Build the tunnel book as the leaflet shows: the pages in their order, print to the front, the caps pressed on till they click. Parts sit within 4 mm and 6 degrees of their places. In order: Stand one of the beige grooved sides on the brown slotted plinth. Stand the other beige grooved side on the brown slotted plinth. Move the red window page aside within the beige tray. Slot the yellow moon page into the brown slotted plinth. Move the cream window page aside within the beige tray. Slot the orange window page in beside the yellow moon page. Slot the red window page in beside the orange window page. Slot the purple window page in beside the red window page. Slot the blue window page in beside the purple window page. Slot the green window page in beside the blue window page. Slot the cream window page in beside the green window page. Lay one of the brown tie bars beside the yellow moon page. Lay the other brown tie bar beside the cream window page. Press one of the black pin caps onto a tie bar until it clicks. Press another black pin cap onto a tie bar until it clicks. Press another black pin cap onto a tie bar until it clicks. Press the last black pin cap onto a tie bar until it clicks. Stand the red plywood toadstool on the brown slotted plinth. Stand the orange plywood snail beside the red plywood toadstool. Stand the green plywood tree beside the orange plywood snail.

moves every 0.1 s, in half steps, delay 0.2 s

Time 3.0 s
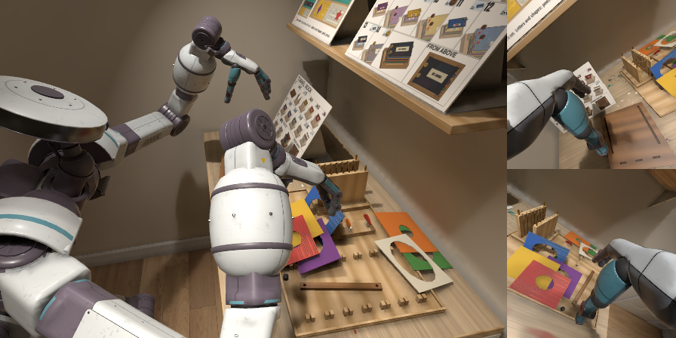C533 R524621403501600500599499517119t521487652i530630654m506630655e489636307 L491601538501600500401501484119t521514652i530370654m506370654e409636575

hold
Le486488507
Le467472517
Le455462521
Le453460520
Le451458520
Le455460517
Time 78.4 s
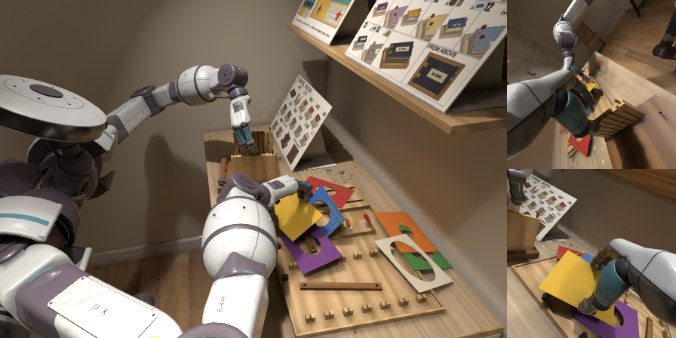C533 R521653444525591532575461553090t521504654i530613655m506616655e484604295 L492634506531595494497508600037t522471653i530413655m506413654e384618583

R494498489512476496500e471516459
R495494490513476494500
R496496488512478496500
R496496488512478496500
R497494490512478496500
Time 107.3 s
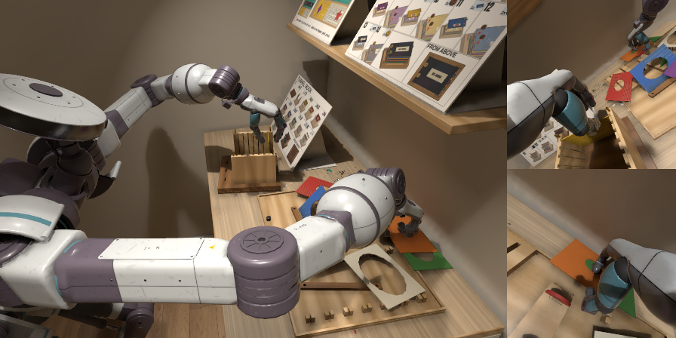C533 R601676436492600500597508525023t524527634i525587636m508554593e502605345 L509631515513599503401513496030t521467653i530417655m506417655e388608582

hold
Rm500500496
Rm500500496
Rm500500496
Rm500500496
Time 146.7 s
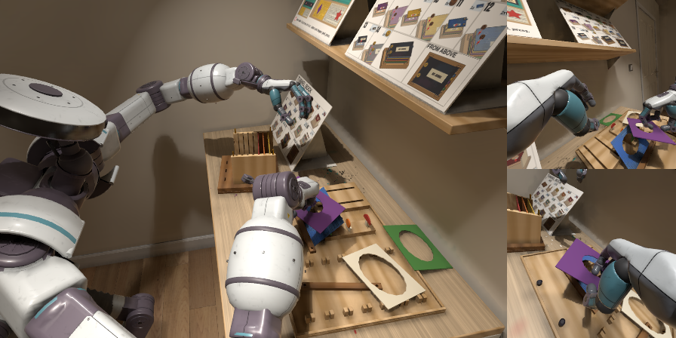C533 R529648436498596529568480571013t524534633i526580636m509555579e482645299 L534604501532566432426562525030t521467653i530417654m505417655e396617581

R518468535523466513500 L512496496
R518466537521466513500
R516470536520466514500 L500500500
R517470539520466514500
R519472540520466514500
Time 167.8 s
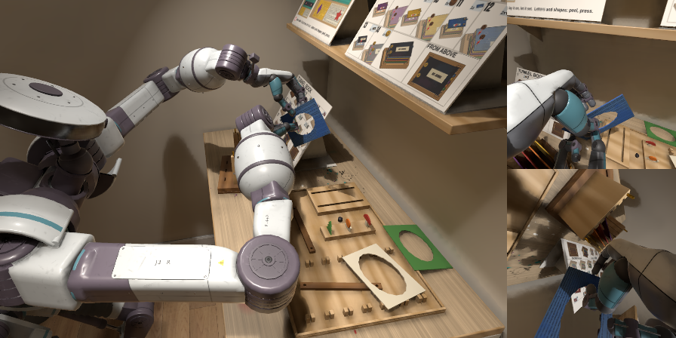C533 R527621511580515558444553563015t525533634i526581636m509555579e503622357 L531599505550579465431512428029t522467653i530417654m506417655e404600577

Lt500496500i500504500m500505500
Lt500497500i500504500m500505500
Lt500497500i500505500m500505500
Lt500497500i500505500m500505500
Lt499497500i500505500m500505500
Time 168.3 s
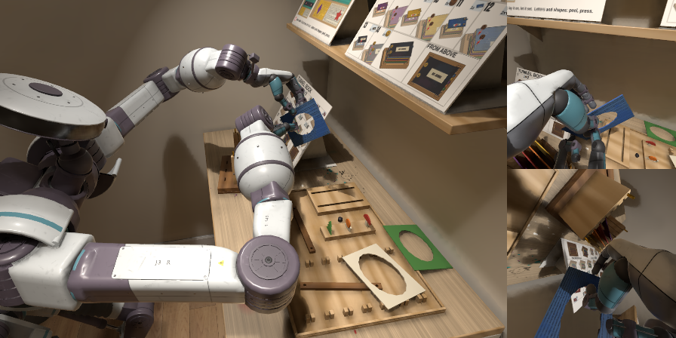C533 R527621511580515558444553563015t525533634i526581636m509555579e503622357 L531599505550579465431511428015t522460653i530424655m506425655e404600577

Lt499496500i500505500m500505500
Lt500496500i500505500m500506500
Lt500496500i500505500m500505500
Lt500496500i500505500
Lt500499499i500501499m500501499
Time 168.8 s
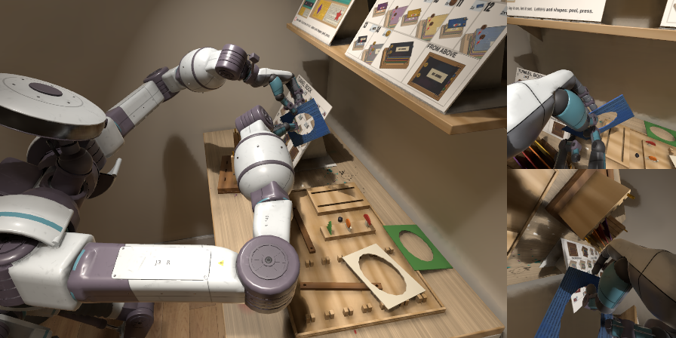C533 R527621511580515558444553563015t525533634i526581636m509555579e503622357 L531599505550579465431511428002t521455653i530431655m506433655e404600577

Lt501494498i500503498m500503498
Lt501489496i500506497m500505497
Lt502487496i500507498
hold
hold
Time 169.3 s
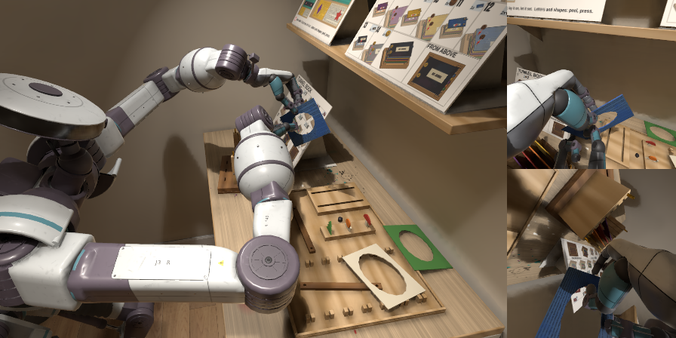C533 R527621511580515558444553563015t524533634i526581636m509555579e503622357 L531599505550579465431512428000t521453652i530435654m505435654e404600577

Lt501488496i499507497m501506497
Rt499502499i500497498 Lm501506498
Rt501500500i500499500
Rt500499500i500501500
hold
Rt500498500i500502500
Rt500496500i500505500m500499505
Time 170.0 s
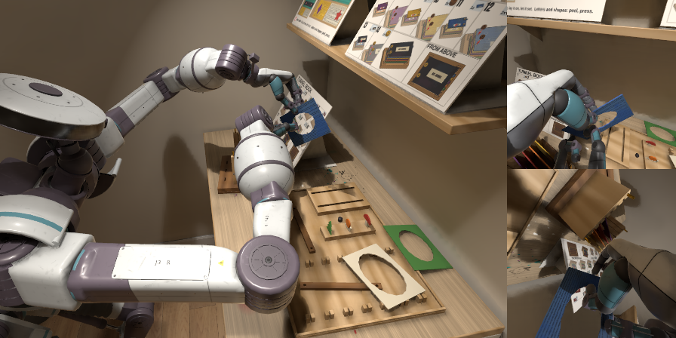C533 R527621511580515558444553563016t525532634i526582636m509555579e503622357 L531599505550579465431512428000t521453653i529435654m506436655e404600577

Rt500493501i499508500m500499508
Rt500493500i499508499m500499509
Rt500497499m500500508
hold
R490498492m500501503
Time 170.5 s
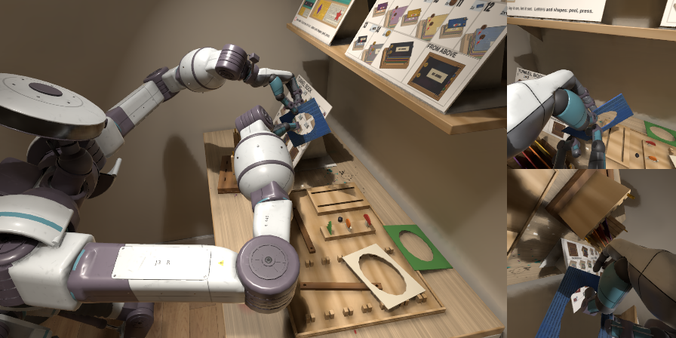C533 R527621511580515558444553563028t524524634i525591635m509553589e503622357 L531599505550579465431511428000t521453653i529435654m506436655e404600577

R472494478
R470496462502506505500t500502500i500497500m500500501 L498500499
R486506449507518514500t500505500i501495500m500500501
R512518442513528522500
R541528441517538528500t500501500i500499500
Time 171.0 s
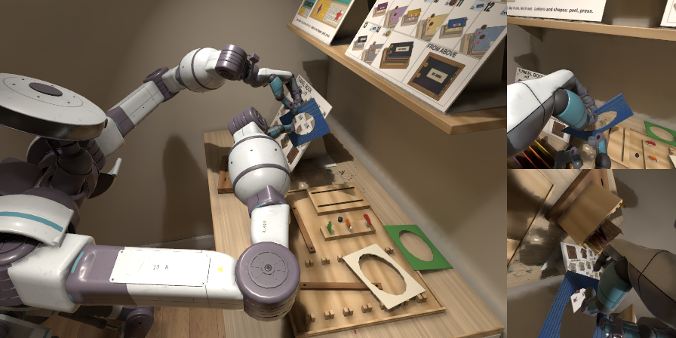C533 R523621504583517554445549568025t524527633i525589635m509554593e503625351 L531599505550579465431512428000t521453653i529435654m506436655e404600577

R558536439518544531500t500502500i500498500m500500498
R563536439520544531500t499500500i500499500m500501500e488552476
R563534439520546531500m500500501
R563534439520546531500t500502499i500497499m500500499
R563534439520546531500t501500500i500500501m500499500 L491500505504504501500
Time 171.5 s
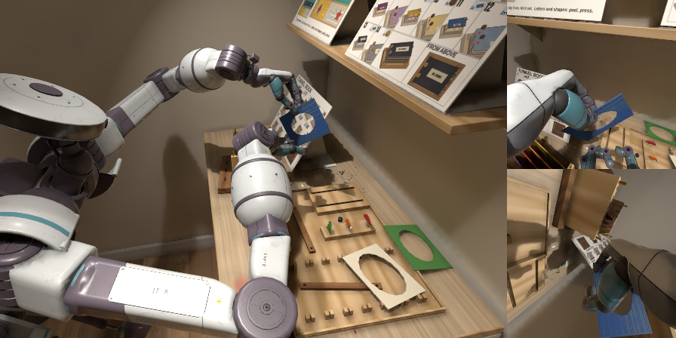C533 R537631485590536524467521592021t524529633i525586635m509555593e500639344 L531599505550579465431511428000t521453653i529435654m506436655e404600577

R565534438519546533500t500502500i500498500m500500499 L477506515511512504500
R565534438519544533500t500500501i500502501m500500501 L457510528517522507500e447502515
R565534438518544531500i500501500 L438512538522530509500e425502520
R565534438518546531500 L426514542528536511500
R568532437518546531500 L422516545532538512500
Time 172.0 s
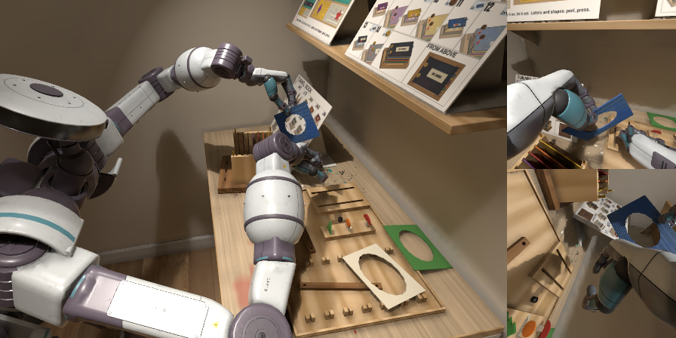C533 R555642467578562498504498600019t524531633i525585635m509554593e496650340 L522602511541586469421516441000t521453653i529435654m506436655e394601580

R568536437520546531500e493516495 L420520546531540514500
R571534435520546531500 L420520546531540514500
R570534433517544533500 L422518545529538514500
R570536433517544533500 L426518540527536513500
R571536434520544531500 L437516533523532513500
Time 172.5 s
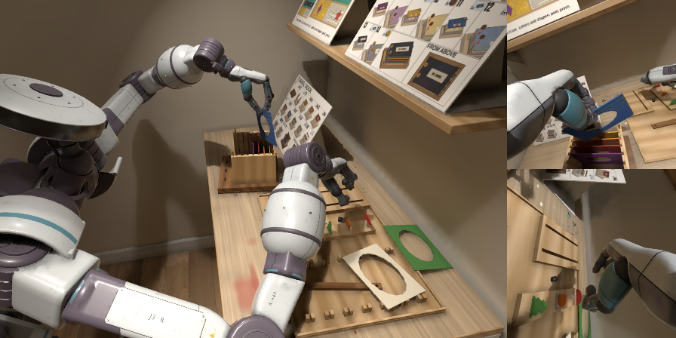C533 R572652449550585483548489587019t524531634i525586635m509554593e495655339 L500607523522596485404519478000t521453653i529435654m506436655e373605584

R571536434518544531500 L454512525517524511500
R570536431518544531500 L474506516510514506500
R570538431518544531500 L491504507
R570538431518544531500e506488511 Li500506498m500505497
R570536431518544531500
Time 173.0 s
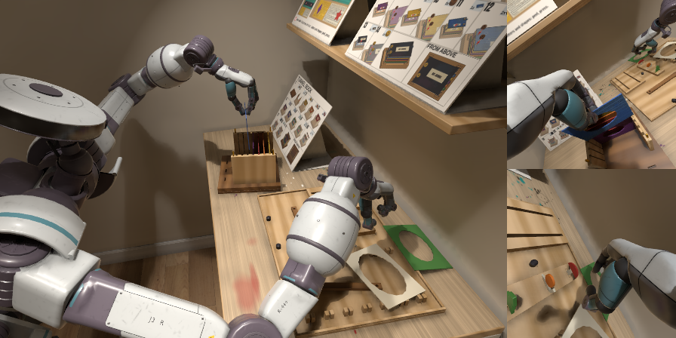C533 R590663430514598487581496558019t524531634i525586635m509554593e494657342 L489610530514599496401514498000t521453653i529435654m506436655e364607584

R560530440516538526500
R544524455512528520500
R526514472506518511500
R511504489 L498498499
R503498499
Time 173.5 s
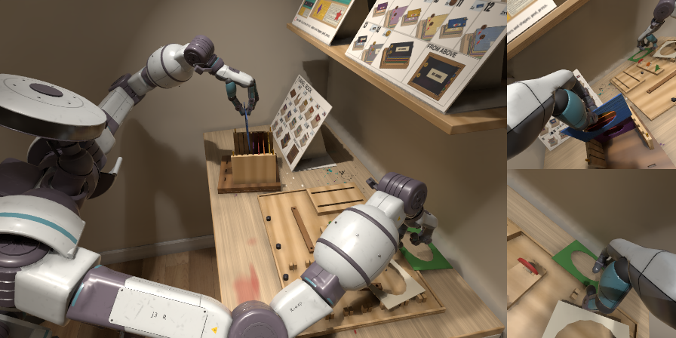C533 R603671416489599500594511531019t524531634i525586635m509554593e496653346 L489610530514599496401514498000t521453652i530434654m506436654e365607584

hold
hold
hold
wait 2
L500504500502502501500
L502508501499508502500
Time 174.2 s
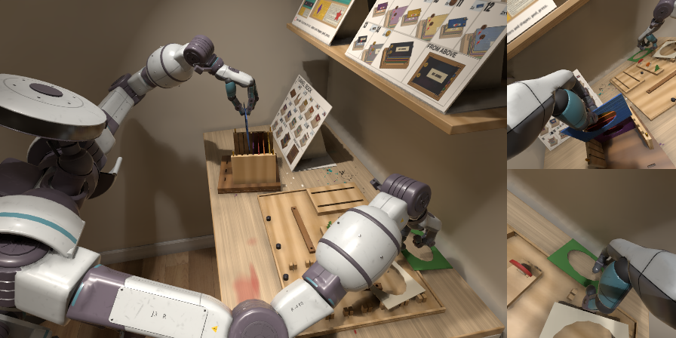C533 R603670416489599500595510531019t524531634i525586635m509554593e496653346 L489610530514599496401514498000t521453652i530434654m506436654e365607584

L504510501499510504500
L503510503499510504500
L502510501497508501500
L502510501
L499508502500502500500
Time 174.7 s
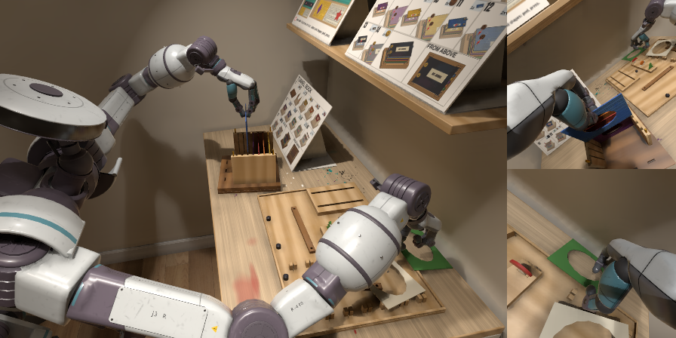C533 R603670416489599500595510531019t524531634i525586635m509554593e496653346 L490612530511599494401512505000t521453652i530434654m506436654e365608584

L499508502
L500508500
L500508500
L500506500503500499500
L499506497506500500500
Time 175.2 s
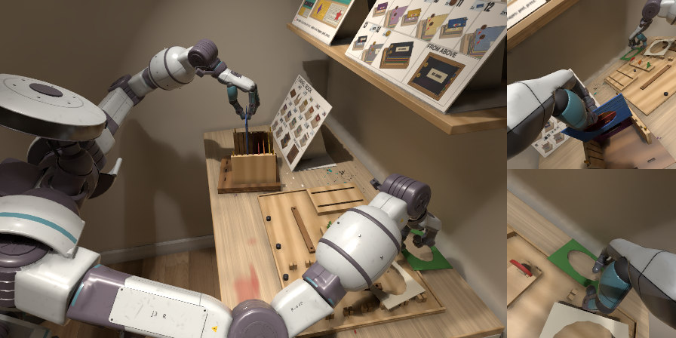C533 R603670416489599500595510531019t524531634i525586635m509554593e496653346 L490615530511599494401512506000t521453652i530434654m506436654e364608584

L498508493506500500500
L500510494504500500500
L501510496
L500510500
hold
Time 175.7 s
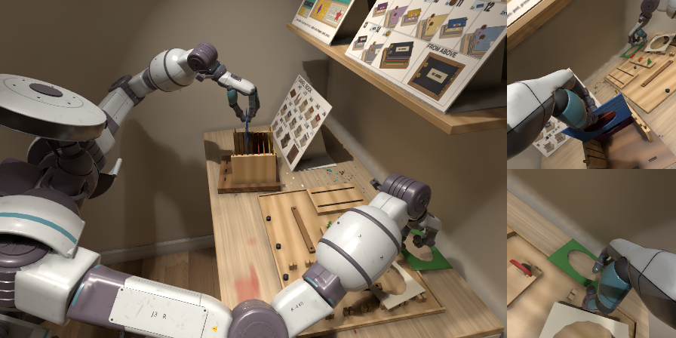C533 R603670416489599500595510531019t524531634i525586635m509554593e496653346 L490617529511599498401512507000t521453652i530434654m506436654e364608584

L500502500
hold
hold
L500514500
L498530499500498500500
L498542499
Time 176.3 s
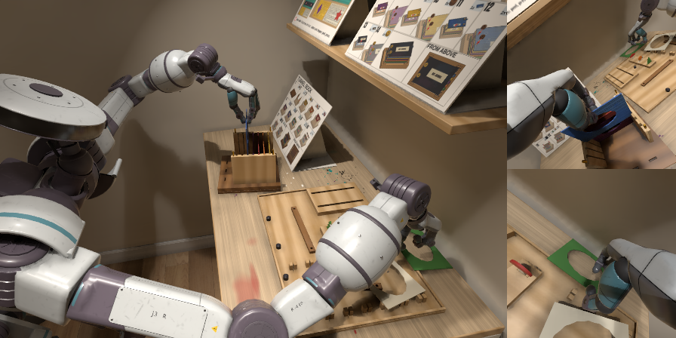C533 R603670416489599500595510531019t524531634i525586635m509554593e496653346 L490619529511599498401512507000t521453652i530434654m506436654e363609584

L500546500
L500552500
L499554502
L497546501
L498534499
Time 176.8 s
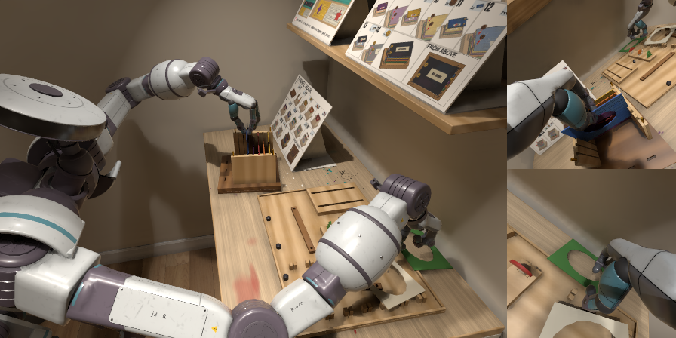C533 R603670416489599500595510531019t524531634i525586635m509554593e496653346 L490632529511599498401511506000t521453652i530434654m506436654e359611584

L501528498
L500522500t500491497i500505498m500503498
L499512502t500497499i500502499m500501499
L500504500t500501500i500499500m500499500
hold
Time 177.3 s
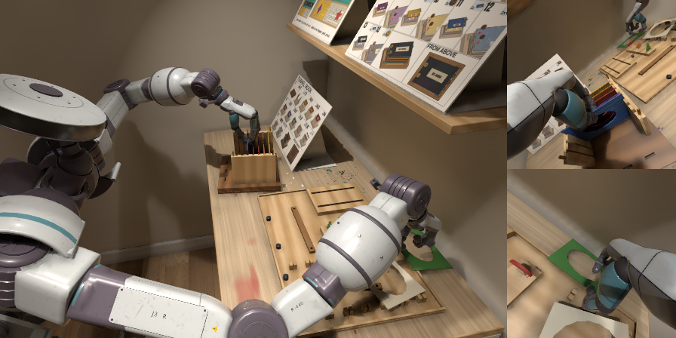C533 R603670416489599500595510531019t524531634i525586635m509554593e496653346 L489639529511599498401512506000t521453652i530434654m505435654e357612584

Lt500501500i500499500m500499500
Lt500501500i500499500m500499500
Lt500503500i500497500m500497500
hold
Li500496500m500496500
Lm500495500
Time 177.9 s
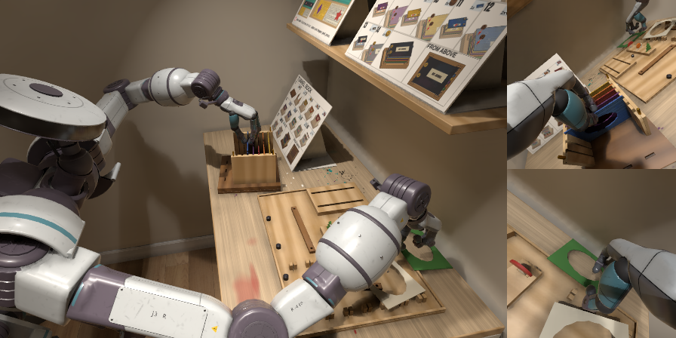C533 R603670416489599500595510531019t524531634i525586635m509554593e496653346 L490639529511599498401512506004t521457653i530431654m506432654e357612584

Lt500499500
hold
hold
R500502500
R500508500
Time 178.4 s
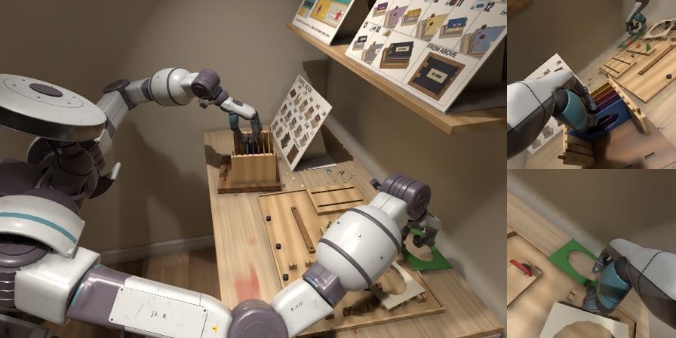C533 R603670416489599500595510531019t524531634i525586635m509554593e496653346 L490639529511599498401512506009t521457653i530428654m506427654e357612584

R498512499
R498512499
R498510499
R498510499
R500512500
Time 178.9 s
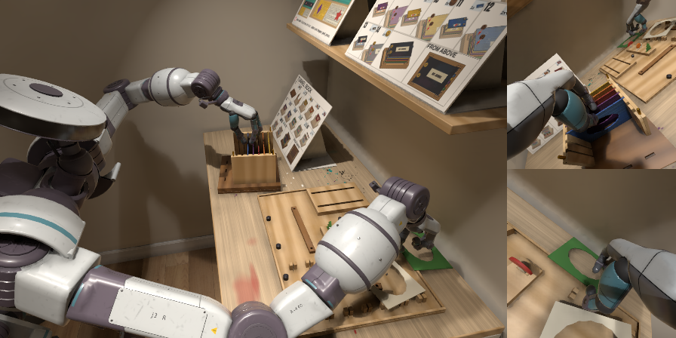C533 R603673416489599500595510531019t524531634i525586635m509554593e496654345 L490639529511599498401512506009t521457653i530428654m506427654e357612584

R500512500
R498510499
R498510499
R500510500
R500508500
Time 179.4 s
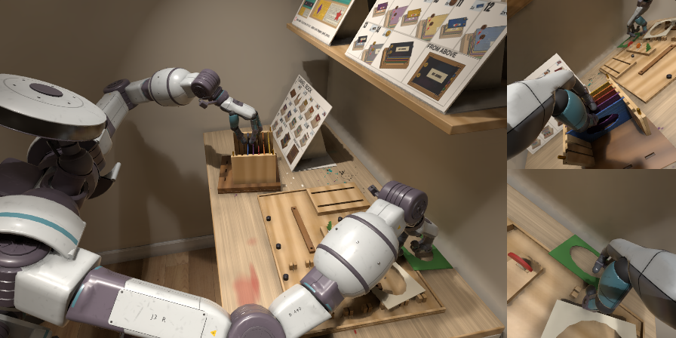C533 R603676416489599500595510531019t524531634i525586635m509554593e495656345 L490639529511599498401512506009t521457653i530428654m506427654e357612584

hold
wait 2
Rt500503500i500498500
Rt500505500i500495500
hold
Ri501495500
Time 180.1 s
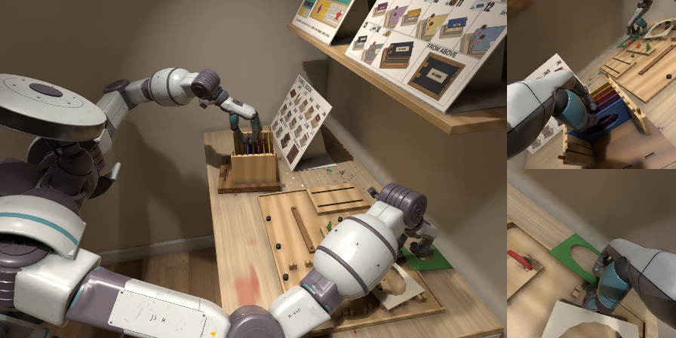C533 R603677416489599500595510531016t524533634i525584635m509554593e495656345 L490639529511599498401512506009t521457653i530428654m506427654e357612584

Ri501495500
Rt500501499i501495500
Rt500502499i500495500
Rt500503500i500495500
Rt500503500i500495500
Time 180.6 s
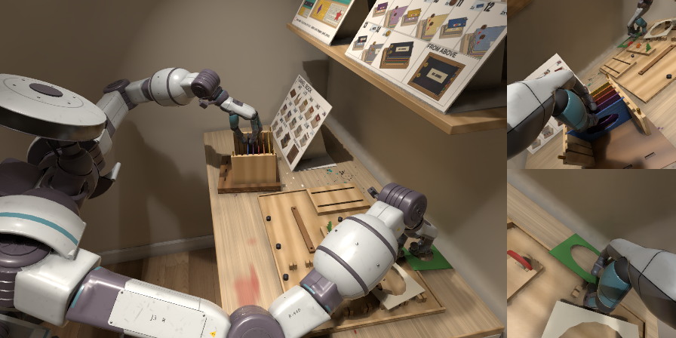C533 R603677416489599500595510531008t524537633i527576635m509554593e495656345 L490639529511599498401512506009t521457653i530428654m506427654e357612584

Rt500499500i500499499
Rt500502499i500497498m500500498
Rt500504498i501496497m500499496
hold
Rt500506498i501494498m500500496
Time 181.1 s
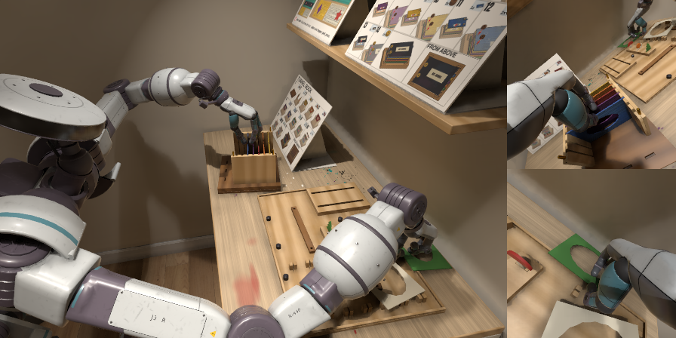C533 R603677416489599500595510531007t524537633i527575635m509554591e495656345 L490639529511599498401512506009t521457653i530428654m506427654e357612584

Rm500500496
Rm500500496
Ri501494497m500500496
hold
Rm500500496
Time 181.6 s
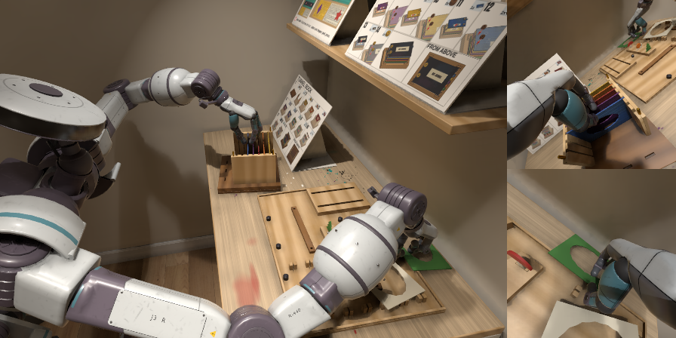C533 R603677416489599500595510531007t524537633i527574636m509554585e495656345 L489639529511599498401512506009t521457653i530428654m506427654e357612584

R500498500 L500494500
R502488501m500501497 L500474500
R502476501 L503450499497500501500t500503500i500496500m500497500
R502464501 L506430491496502500500t500507500i500493500m500493500
R502458501m500501499 L514420480490506498500t500510500i500490500m500491500
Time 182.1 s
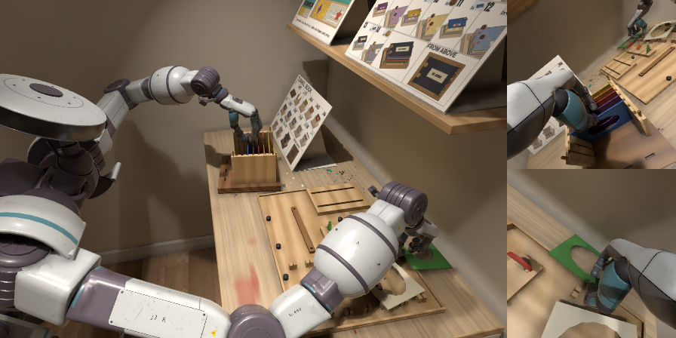C533 R603674416489599500595510531007t524537633i527574636m509555580e496655345 L490633529511599497401511506010t521457653i530427654m506426654e359611584

R502454501e504486506 L528414462478510496500m500493500e540480501
R495454502503498503500e507474498 L538412446467514496500
R479450509510488506500 L545402434459516495500
R466444515519480505500 L545406434462516493500
R455450517525476508500 L542414437462516493500
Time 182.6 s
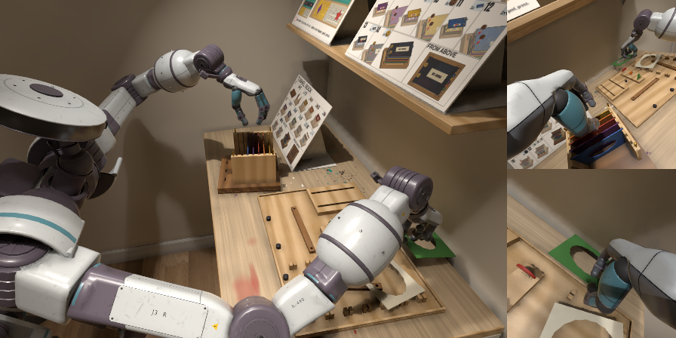C533 R601661417488599503593511535008t524537633i527574636m509556579e497649345 L497610517513596474402517513029t521467653i530417654m505417654e371606584

R451446520528474511500 L544414438462516493500
R451446521530472512500 L546416439462516493500
R450446523530472512500 L546416439462516493500
R450446523530472512500 L544416438462516493500
R450446523530472512500 L545416436462516493500
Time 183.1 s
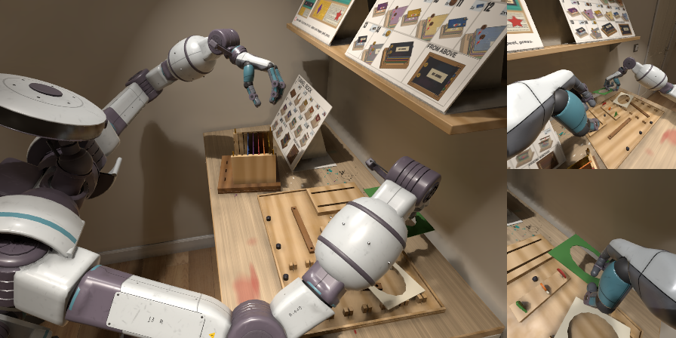C533 R587647423477595522581506558008t524537633i527574636m509556579e496652343 L509585498511581442406527520029t521467653i530417654m505417654e388602582

R450448523530472512500 L547416437459516495500e570494480
R450448523530472512500 L547420437461516495500
R452448524530470512500 L542424442464514494500
R452446524528470511500 L538436448468512494500
R451448526528472511500 L528452462475508497500
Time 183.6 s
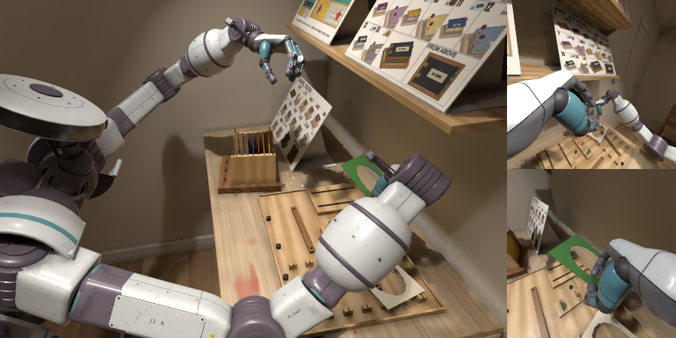C533 R573632430461584538563494578008t524537633i527574636m509556579e496654348 L520561480503556417411539523029t521467653i530417654m505417654e408601576

R448448527530472512500 L518468475484504498500
R449446525530472512500e501502530 L507486488490502498500
R451446526528472511500e502494518
R451448526528472511500e504488506 L500500500
R450448528530470512500e504488506
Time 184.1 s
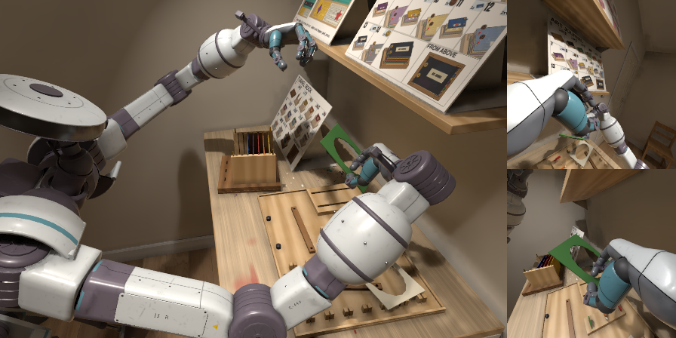C533 R559616437444569546542477588008t524537633i527574636m509556579e497654355 L524553474500545411413544522029t521467653i530417654m505417654e416603573

R451448526530470512500e503492514
R450450528530472512500e503494514
R451450530530472512500e504490512
R452448528530472512500e504488512
R450448528530472512500e502494527
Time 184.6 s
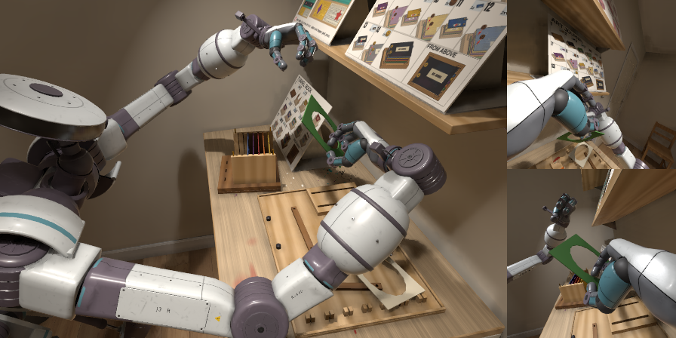C533 R544601444426551544521456587008t524537633i527574636m509556579e498651357 L524553474500545411413544522029t521467653i530417654m505417654e416603573

R452450528528474511500e499502545
R460460525522478511500
R471472519516484508500
R488486508509490506500
R497496501
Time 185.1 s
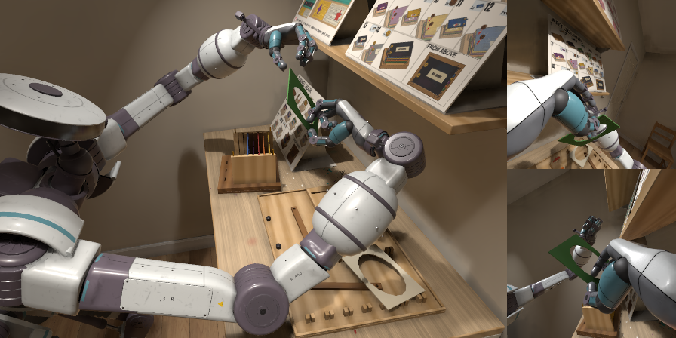C533 R532589451414536537508439579008t524537633i527574636m509556579e498651366 L524553474500545411413544522029t521467653i530417654m505417654e416603573

hold
hold
hold
hold
hold
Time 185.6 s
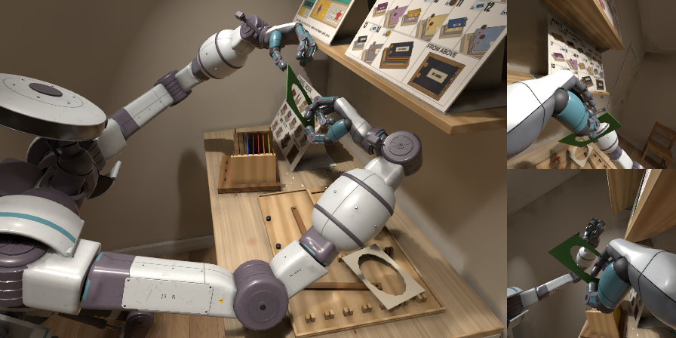C533 R532588451413535535507438578008t524537633i527574636m509556579e498650368 L524553474500545411413544522029t521467653i530417654m505417654e416603573

hold
L498508488497498501500
L499516476
L499518470497498501500e497496501
L501514470
L500512474
